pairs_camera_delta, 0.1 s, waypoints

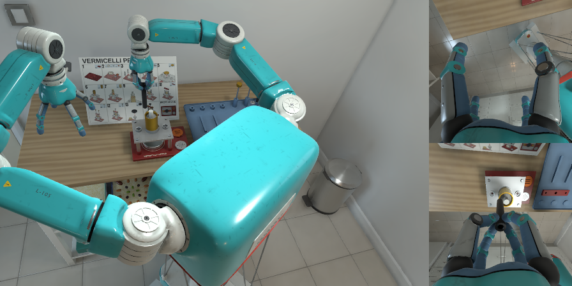R -262 -213 1040, -11 67 73, 87 42 -26, 12, tips 0 -12 123, 12 0 123, 0 13 124, -13 0 123. L -401 -68 770, -12 67 73, 67 -49 56, 126, tips 0 73 123, 73 0 123, 0 -73 123, -73 0 123. Base. Camera 973, 12 -67 -73

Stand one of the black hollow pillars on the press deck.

R: position x=-40 y=+63 z=+44 rotation rx=+0.0 ry=-0.2 rz=+0.2 grip=-11 thumb thumb_x=+0 thumb_y=+13 thumb_z=-7 index index_x=-18 index_y=+0 index_z=-11 middle middle_x=+0 middle_y=-20 middle_z=-12 ring ring_x=+17 ring_y=+0 ring_z=-10 | L: position x=+0 y=+0 z=+0 | base forward=+1 left=+0 turn_left=+0.0
